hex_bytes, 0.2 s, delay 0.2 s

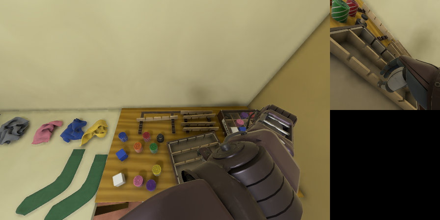R 215 700 198, 2 100 2, -23 -1 97, 15, tips 13 25 105, 20 53 106, 6 53 105, -8 35 50, -19 34 46. Base. Camera 1586, 0 78 63, 100 0 0

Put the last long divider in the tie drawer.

9019D57EA7F980B838C168008008008008008008008008008007F6814800800800800800800
